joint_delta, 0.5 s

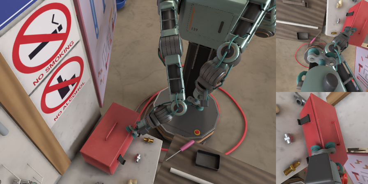R joints 93 -23 16 50 67 -2 -24, 712 -149 119, 56 -64 -53, -2 -65 76, 40. L joints 147 -11 8 93 -15 -44 -158, 583 83 342, 12 -12 -99, -4 -99 12, 40. Torso joints 780. Camera 1156 113 1164, -52 -26 -81, -44 90 0

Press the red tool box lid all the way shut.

R475498486468494496491500 L498500500497500498500500
